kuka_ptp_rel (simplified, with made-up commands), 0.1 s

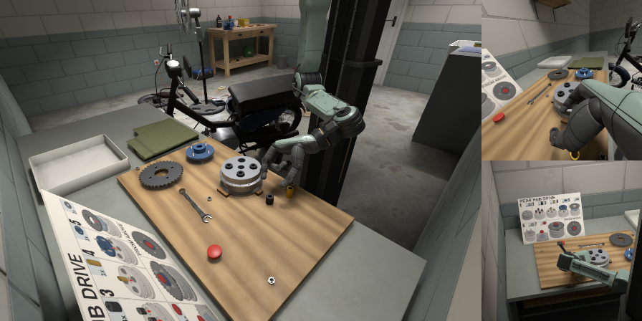R joints -75 -1 96 -55 -95 144, 388 343 97, 60 34 -72, 50 -86 1, 29, tips 20 23 148, 20 89 150, 8 52 89, -13 48 80. Torso joints 747. Base. Camera 668 815 534, -29 -77 -56, -93 36 -2

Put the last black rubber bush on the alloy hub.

PTP_REL {A1 -0.13, A2 0.61, A3 -1.27, A4 0.03, A5 -0.13, A6 0.93}
GRIP(28.4)
